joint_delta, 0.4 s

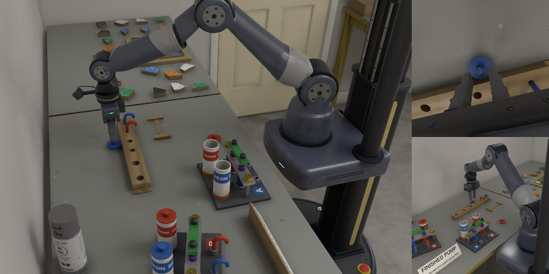R joints 15 59 54 0 67 -15, 634 -154 48, 0 0 -100, -1 -100 0, 27. Torso joints 420. Base. Camera 702 975 808, -25 -78 -57, -96 30 2

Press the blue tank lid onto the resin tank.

R499515504500481501500 B500500500
